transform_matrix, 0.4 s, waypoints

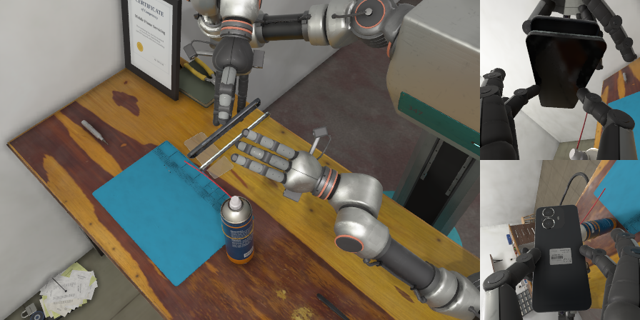R 506 -300 358, 67 44 -59, -43 -42 -80, 56, tips 0 -38 144, 23 77 145, 0 36 147, -23 103 128. L 514 -241 324, 38 -89 25, -44 -42 -80, 53, tips 0 34 145, 23 -82 144, 0 -37 147, -23 -82 144. Camera 865 129 975, -40 -44 -80, -70 71 -4
right matrix: 0.602 -0.432 0.672 0.506 -0.793 -0.420 0.441 -0.300 0.092 -0.799 -0.595 0.358; gripper: 0.056; thumb: 0.000 -0.038 0.144; index: 0.023 0.077 0.145; middle: 0.000 0.036 0.147; ring: -0.023 0.103 0.128
left matrix: -0.814 -0.436 0.384 0.514 -0.196 -0.416 -0.888 -0.241 0.547 -0.798 0.253 0.324; gripper: 0.053; thumb: 0.000 0.034 0.145; index: 0.023 -0.082 0.144; middle: 0.000 -0.037 0.147; ring: -0.023 -0.082 0.144

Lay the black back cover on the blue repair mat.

right matrix: 0.601 -0.429 0.675 0.507 -0.794 -0.418 0.441 -0.322 0.093 -0.801 -0.592 0.363; gripper: 0.042; thumb: 0.000 0.000 0.130; index: 0.023 0.078 0.145; middle: 0.000 -0.019 0.118
left matrix: -0.814 -0.436 0.384 0.514 -0.195 -0.417 -0.888 -0.241 0.547 -0.797 0.255 0.325; gripper: 0.039; thumb: 0.000 -0.003 0.129; index: 0.023 -0.081 0.144; middle: 0.000 0.020 0.117; ring: -0.023 -0.081 0.144
